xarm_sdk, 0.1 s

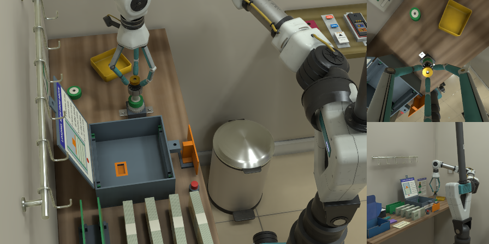R 544 -315 142, 0 0 -100, -91 -42 0, 36, tips 0 -25 200, 21 12 199, -22 12 200. Base. Camera 495 790 1276, -5 -64 -77, -100 4 4
arm.set_servo_cartesian([544.4, -314.7, 142.4, -180.0, -0.2, -64.9])
arm.set_gripper_position(175)
arm.move_thumb(0.0, -24.6, 199.6)
arm.move_index(20.8, 11.6, 199.1)
arm.move_middle(-21.6, 12.1, 199.8)
base.move(0.0, 0.0, 0.0)

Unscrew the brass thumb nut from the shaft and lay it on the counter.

arm.set_servo_cartesian([544.0, -314.3, 141.0, -180.0, -0.2, -98.9])
arm.set_gripper_position(173)
arm.move_thumb(0.0, -23.6, 199.1)
arm.move_index(20.9, 11.7, 199.2)
arm.move_middle(-21.5, 12.1, 199.9)
base.move(0.0, -0.1, 0.0)
